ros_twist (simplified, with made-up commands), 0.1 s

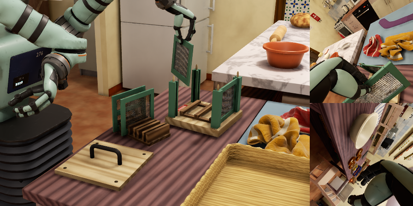R 474 -376 240, -49 -80 -34, 87 -48 -12, 33, tips 12 16 104, 18 62 105, 3 62 105. L 632 130 297, 0 -2 -100, -65 -76 2, 2, tips 13 -31 104, 18 -44 105, 4 -46 105. Base. Camera 1099 -942 564, -43 82 -37, 89 47 0

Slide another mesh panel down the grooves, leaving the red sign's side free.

right_twist: {linear: {x: 0.000, y: 0.000, z: 0.000}, angular: {x: 0.00, y: 0.00, z: 0.00}}
right_gripper: {position: 0.033}
right_thumb: {thumb_x: 0.000, thumb_y: 0.000, thumb_z: 0.000}
right_index: {index_x: 0.000, index_y: 0.000, index_z: 0.000}
right_middle: {middle_x: 0.000, middle_y: 0.000, middle_z: 0.000}
left_twist: {linear: {x: 0.024, y: 0.051, z: 0.015}, angular: {x: 0.06, y: 0.05, z: 0.71}}
left_gripper: {position: 0.000}
left_thumb: {thumb_x: 0.000, thumb_y: 0.000, thumb_z: 0.000}
left_index: {index_x: 0.000, index_y: 0.000, index_z: 0.000}
left_middle: {middle_x: 0.000, middle_y: 0.000, middle_z: 0.000}
cmd_vel: {linear: {x: 0.000, y: 0.000}, angular: {z: 0.00}}
